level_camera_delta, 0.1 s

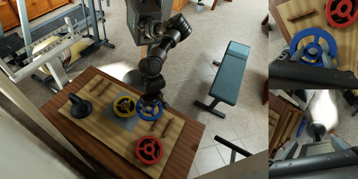R -175 465 1128, 0 100 0, -26 0 97, 110. L 108 708 418, 1 100 0, -88 1 -47, 60. Base. Camera 854, 3 79 61, 100 -4 0

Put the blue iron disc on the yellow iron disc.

R500500503500500500500 L445493526500500500490 B500500500
